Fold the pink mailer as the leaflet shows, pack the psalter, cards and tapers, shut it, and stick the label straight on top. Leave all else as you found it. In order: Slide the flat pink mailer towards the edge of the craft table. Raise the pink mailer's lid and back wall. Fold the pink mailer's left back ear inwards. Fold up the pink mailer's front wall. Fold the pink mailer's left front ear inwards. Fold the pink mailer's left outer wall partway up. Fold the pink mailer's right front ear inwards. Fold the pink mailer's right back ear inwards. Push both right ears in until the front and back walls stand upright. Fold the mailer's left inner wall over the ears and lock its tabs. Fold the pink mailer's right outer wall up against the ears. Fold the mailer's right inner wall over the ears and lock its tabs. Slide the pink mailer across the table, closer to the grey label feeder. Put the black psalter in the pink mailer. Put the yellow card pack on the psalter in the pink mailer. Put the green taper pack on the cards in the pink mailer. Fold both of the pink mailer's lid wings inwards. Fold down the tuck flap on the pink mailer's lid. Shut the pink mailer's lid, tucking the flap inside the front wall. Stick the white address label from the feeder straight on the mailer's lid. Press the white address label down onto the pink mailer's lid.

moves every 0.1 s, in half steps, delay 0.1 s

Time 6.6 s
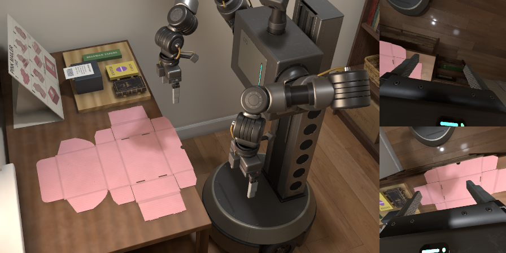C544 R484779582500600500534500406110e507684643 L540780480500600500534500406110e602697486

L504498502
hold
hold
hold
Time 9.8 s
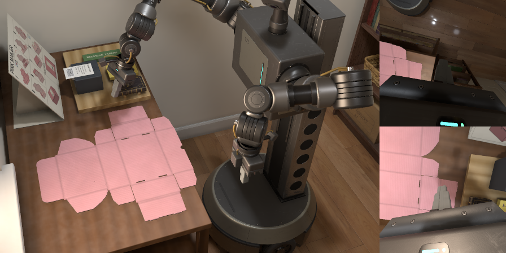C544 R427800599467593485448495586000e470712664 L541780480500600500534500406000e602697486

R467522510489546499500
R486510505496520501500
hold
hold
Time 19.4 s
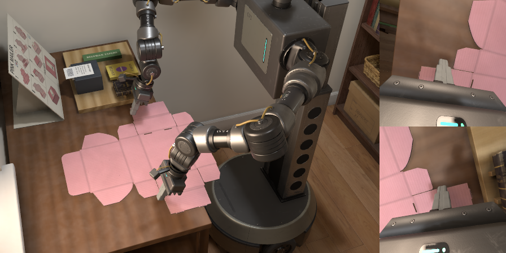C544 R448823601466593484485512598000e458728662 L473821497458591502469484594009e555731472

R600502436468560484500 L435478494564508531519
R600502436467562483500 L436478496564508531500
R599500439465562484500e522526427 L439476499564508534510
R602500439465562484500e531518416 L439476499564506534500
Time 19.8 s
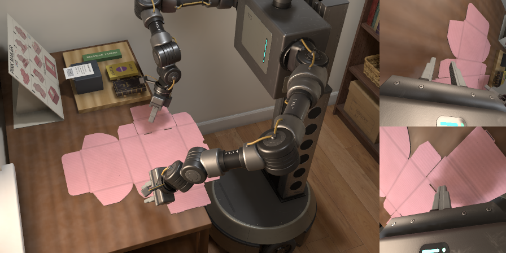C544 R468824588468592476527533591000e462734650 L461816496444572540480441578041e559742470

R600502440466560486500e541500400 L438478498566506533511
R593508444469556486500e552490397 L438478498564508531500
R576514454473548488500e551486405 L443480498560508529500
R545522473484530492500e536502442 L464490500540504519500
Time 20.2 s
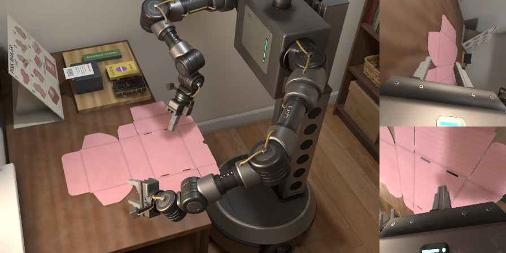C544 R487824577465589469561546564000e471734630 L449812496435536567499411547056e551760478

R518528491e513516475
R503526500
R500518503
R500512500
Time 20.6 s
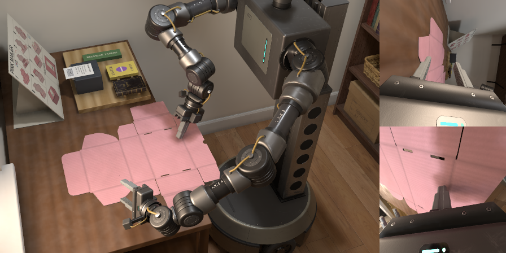C544 R490829575464588468568548556000e473736627 L446811496434523571505406535056e548765481

R500512500
R500512500
R500506500
hold
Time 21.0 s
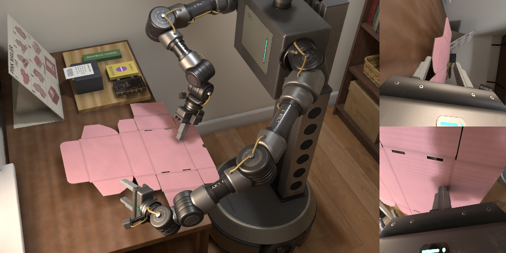C544 R490831575464588468567548556000e473738627 L446811496434523571505406535056e548765481

hold
L483506518500500503500
L468514534
L458520547500500503500
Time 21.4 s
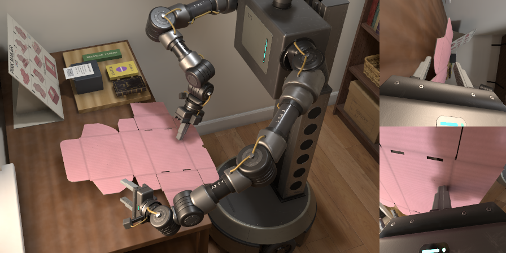C544 R491831575464588468567548556000e473738627 L445811498434522571506407535056e546766484

L461518541500500503460
L474512528500500503460
L489506511498500501460
L498500501498500501460
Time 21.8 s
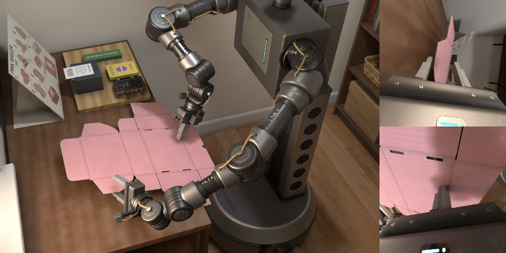C544 R491831575464588468568548556000e473738627 L438815504433522571507407535035e541769488

L501498502500500500472
hold
hold
hold
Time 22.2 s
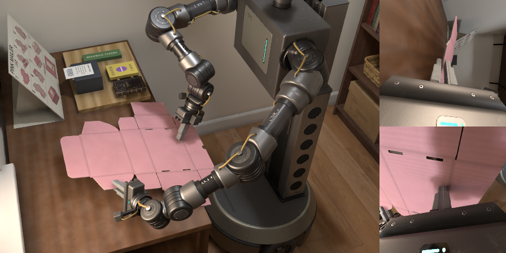C544 R491831575464588468567548556000e473738627 L438814505433522571507407535003e541769488

L499502498
hold
hold
hold
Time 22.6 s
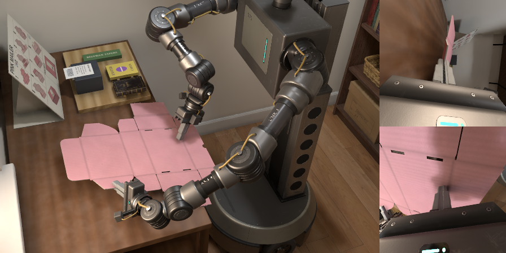C544 R491831575464588468567548556000e473738627 L438814505433521571507407535002e541769488

R498502501 L502498499497500502500
R498490501 L506492501494500515500
R496478498498500501500 L511486504489500529500
R482474493492500509500 L512484506488500530500
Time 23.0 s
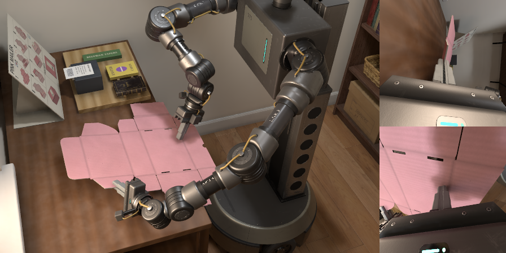C544 R490829575464588468567548556000e473736627 L439813505431518570515409538002e544770486

R465478487483498521500 L510486507491500525500
R438488482471498535500 L506492505495502514500
R423494476464498545500
R433504481468500540500
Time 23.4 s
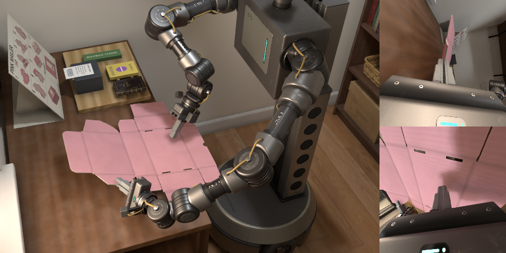C544 R480826571448572454555569547000e472738628 L440811506430513570525412541002e547771485

R455512484476498528500e493548520
R480522493488498514500e489546529
R492524499e494534522
R494522502
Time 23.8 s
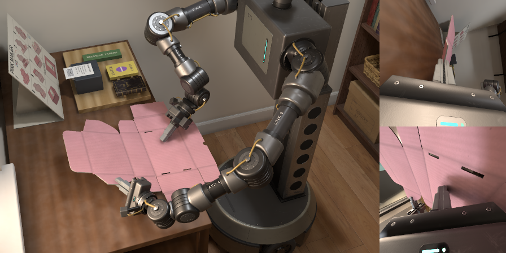C544 R474828569440559446545580539000e471746632 L440811506430513570526413542002e547771485

hold
hold
R497514502
hold
L508486501499502511500
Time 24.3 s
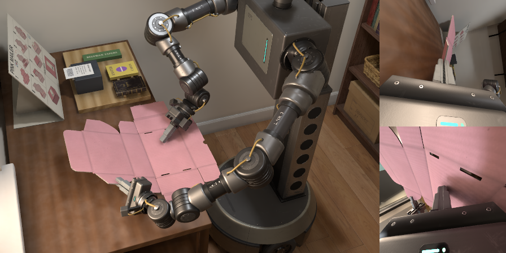C544 R474829569440559446544581539000e470746633 L441811506430513570526413542002e547771485

L522462506498506534500
L539444511496510551500
L548438513497514558500
R497514502503502498500 L556444517495516559500
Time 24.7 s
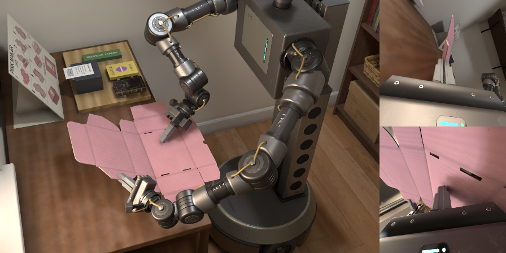C544 R474829569440559446544581539000e470746633 L445804508431498572547423543002e553775483

L560452519495516559500
L561460521492518559500
L563464522491518557500
L566472523488520557500
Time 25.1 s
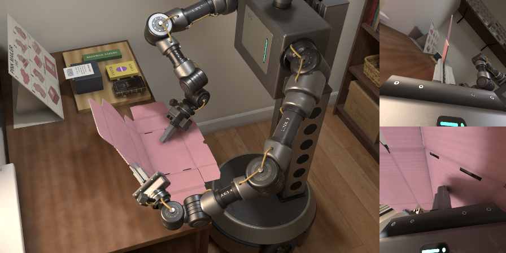C544 R474829569440559446544581539000e470746633 L457795511444476579578451540002e557781485

L568478526487520555500
L570486525486520557500
L571492526483518556500
L571500526482518555500
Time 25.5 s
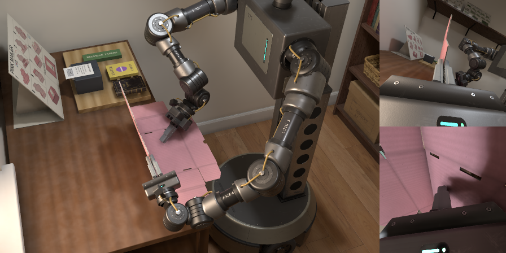C544 R474829569440559446544581539000e470747632 L471791516465466587594489533002e558785487

L572506528480518556500e502512509
L572514528479518554500e502510509
L569520527477516553500
L566528527477516553500
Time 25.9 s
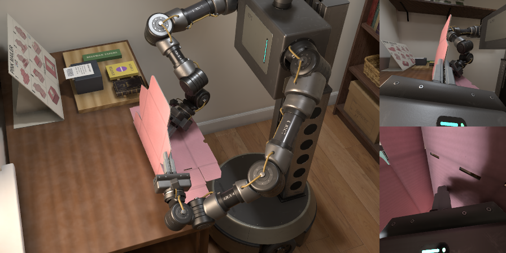C544 R475829569440559446544581539000e470746632 L485793521486471595593529523002e559786487

L564536527475516552500e502494493
L547534519479514541500e503488490
L524522512489510521500
L488498497504504489500
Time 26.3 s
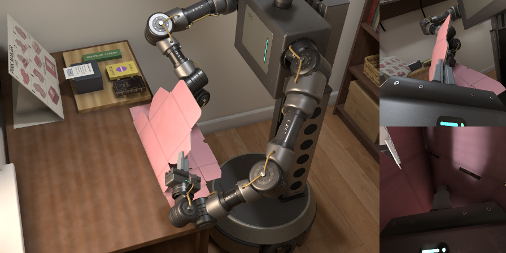C544 R475829569440559446544581539000e470746632 L496798525501483599579560510003e560784486

L451474485518498458500
L421462473528494435500
L402464467531490423500
L398478465532488420500
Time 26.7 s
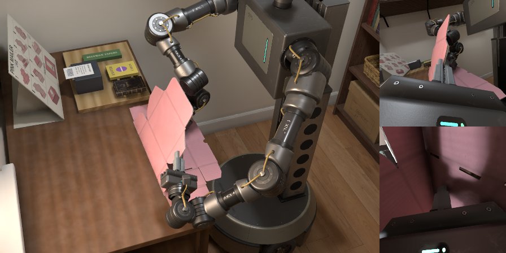C544 R475829569440559446544581539000e470747632 L487793521493473596592534516002e557785488

L392490465529488420500
R495512504510500493500 L392504465526488419500
R495512504521500479500 L392516465525488418500
R497512502530500467500 L395532465524486416500
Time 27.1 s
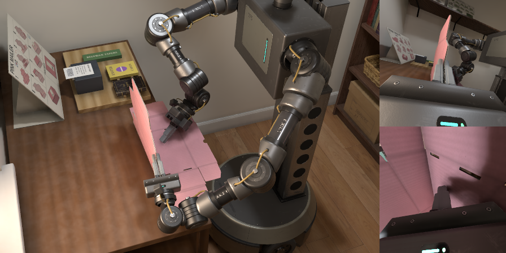C544 R474829569441562448546579541000e470745633 L467792515470465588595480525002e549785492

R497512502533500462500 L402544467522488417500
R497512502529502460500 L422544474517490434528
R497512502525506458500 L455526484509494463500
R497512502520512457500 L492518476501496482500
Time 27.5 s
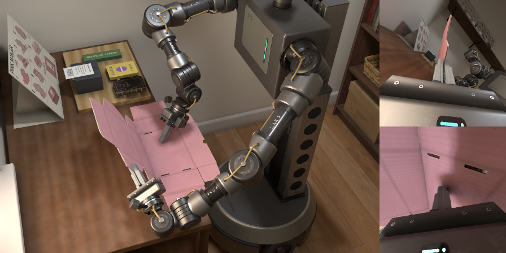C544 R474829569459583462564556553000e468738636 L451799509449473582574437525002e541782497

R497512502514516456500e494500515 L525522450497498487500
R494514502510518457500e489506521 L539534439492500476504
R494514502506518455500e490512520 L530540457484502457500
R494516502505516454500 L518544481476502440492
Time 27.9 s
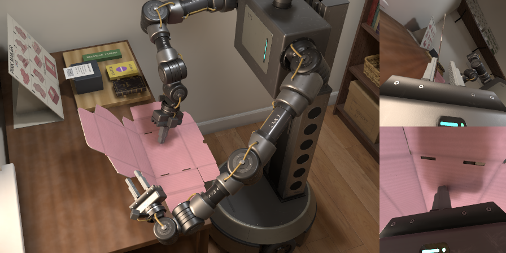C544 R473830569482595473582530549000e466738640 L455804501446482582565429527023e546779490

R494518502503516455500 L514548492472502434500
R494518502502512463500 L514550492472502434494
L513550490472502434500
L514550489472502431496
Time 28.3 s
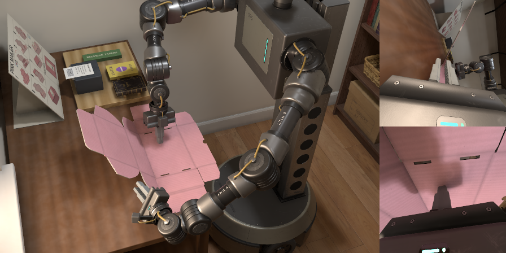C544 R473830569506597475591505542000e464740643 L459813499448521583531414541012e550763480

L514546489470502432500
L513546490470502432495
L511548491472504434500
L507538492477502444500
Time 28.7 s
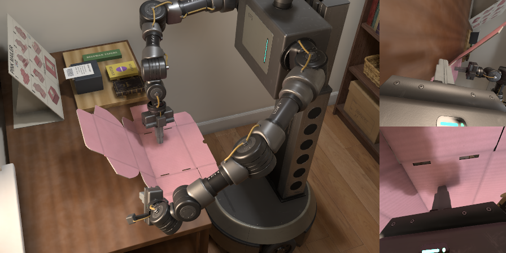C544 R473830569506597475591505542000e464741643 L462821497466556576492418557000e539750483

hold
hold
L498504501499502498500
hold
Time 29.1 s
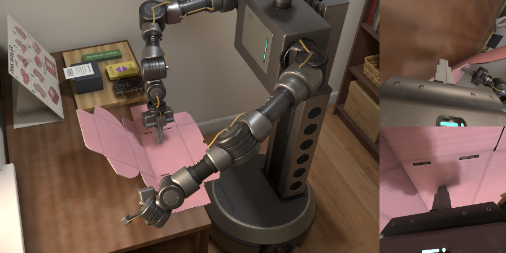C544 R473830569506597475591505542000e464741643 L463825496478567571478426563000e533748487

L496502501
L494502505
L486506528
L476510554
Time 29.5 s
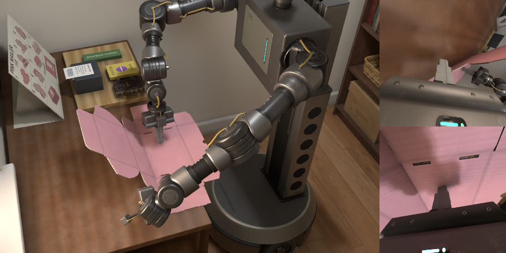C544 R473830569506597475591505542000e464740643 L463825497478567571478426564000e533748488

L476510567502502499500
L485508559502500499500
L518498539497496502500
L549488518493490508500
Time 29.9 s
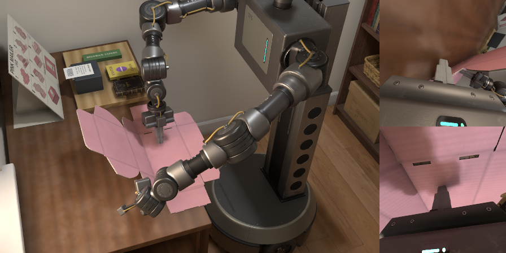C544 R473830569507597475591505542000e464740643 L460826509479567571478426563000e534746487

L569482515490486510500
L571484526489484511500
L557478544481482512500
L541474557476482511500
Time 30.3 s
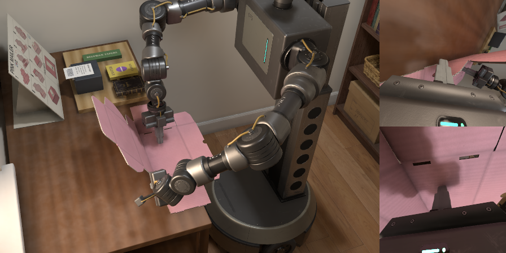C544 R473830569506597475591505542000e464740643 L473823513467570563477429567000e553738473

L518474569470484510500
L499482574468486507500
L475494572466488506500
L457508566464490502500
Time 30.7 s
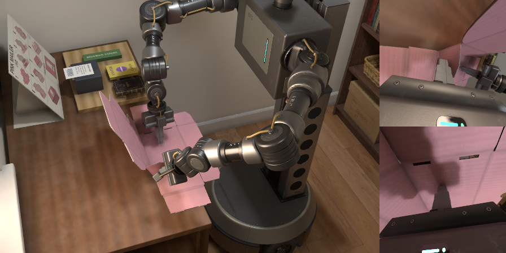C544 R473830569506597475591505542000e464741643 L476818527456579543473442577000e553732473

L443524551466494498500
L439532539470498493500
L457526520481500495500
L484512505493500498500
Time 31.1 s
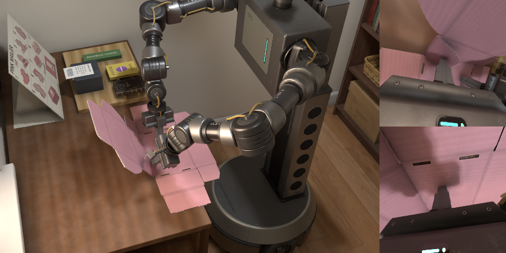C544 R473830569506597475591505542000e464740643 L466822536456587524470461587000e536731484

L521492484511500501500
L546476467524502504500
L558476448531504504500
L556482439533506500500
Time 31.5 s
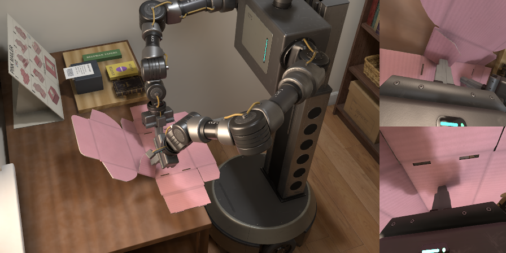C544 R473830569506597475591505542000e464741643 L471820533455584531471453584000e548732475

L560494446530508497500
L569500465525508496500e583506464
L586510500518506497500
L598512528510504497500
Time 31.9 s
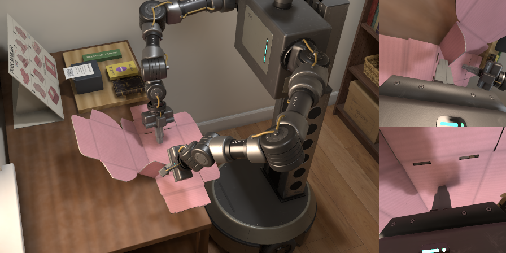C544 R473830569506597475591505542000e464740643 L484818524458577548474439575000e566734468

L609518547506504498500
L609516550504502499500
L606518555507500502500e573524487
L598516561510496507500e577538491
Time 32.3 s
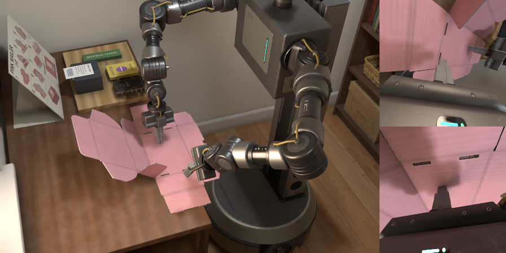C544 R473830569506597475591505542000e464740643 L506821532459575552475436573000e580738464

L592516570513492513500
L585520574513488517500
L563534572512488516500
L534554567509492511500
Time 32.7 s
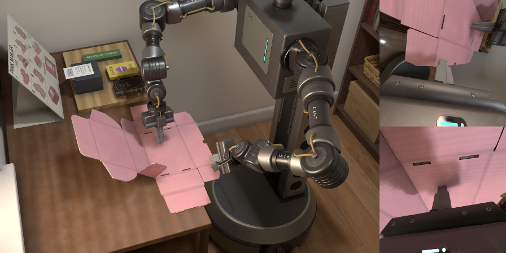C544 R473830569506597475591505542000e464741643 L524824546449566555477428566000e593749464

L503578563505496506500
L484590558
L482566539
hold
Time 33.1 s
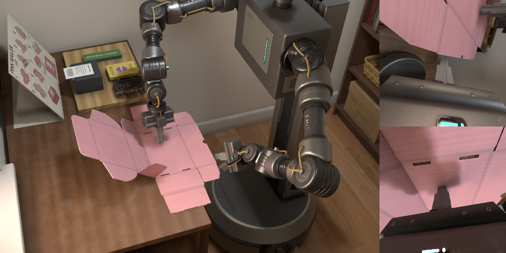C544 R473830569506597475591505542000e464740643 L525839558445563555478426563000e583765469

L496504501
hold
hold
hold
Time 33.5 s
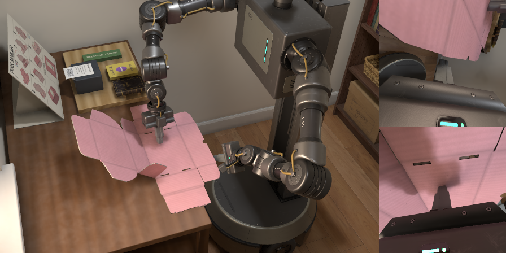C544 R473830569506597475591505542000e464740643 L525840559445563555478426563000e583765469

hold
L493502498
hold
hold
hold
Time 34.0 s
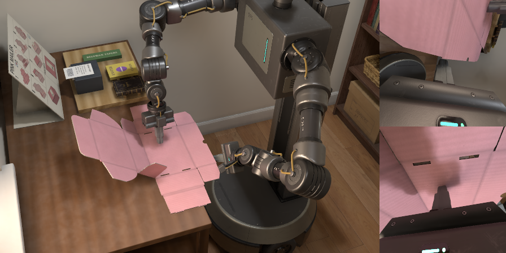C544 R473830569506597475591505542000e464740643 L524840559445563555479426563000e583765469

L481500492
L467494487
L471474489e484474495
L485456494
L492440496
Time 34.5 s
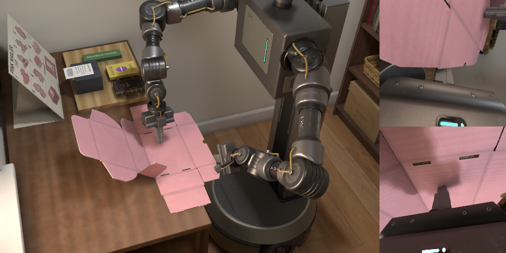C544 R473830569506597475591505542000e464740643 L520837557445563555479426563000e581761468

L486438495
L478436494502500499500
L468440492
L459446489
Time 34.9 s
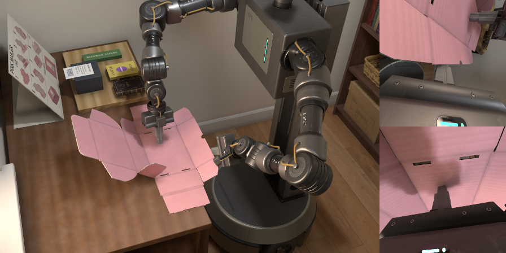C544 R473830569506597475591505542000e464740643 L518825556445563555478426563000e581753466

L452454487500500500500
L444460483496500498500e466458498
L440470481493500498500e454456503
L436480479490500497500
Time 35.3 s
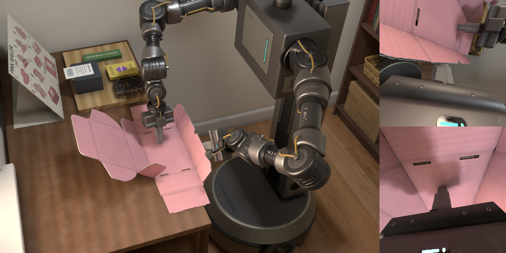C544 R473830569506597475591505542000e464740643 L510817553446565554477427565000e575745466

L434492480488500497500
L436506479486498495500
L439518479486498495500
L458518485490498497500
